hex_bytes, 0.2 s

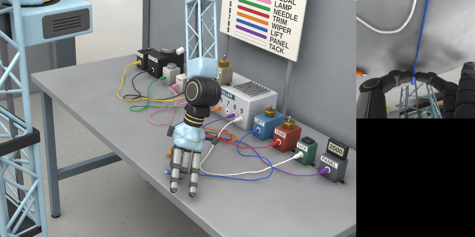R 30 851 1298, -25 96 -13, 16 -9 -98, 6, tips 0 -20 156, 30 119 162, 0 9 159, -30 126 156. Camera 866, 2 45 89, 100 -4 0

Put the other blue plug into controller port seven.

7AE7EA6018307F889EFFF800800800800800800800800800800800800
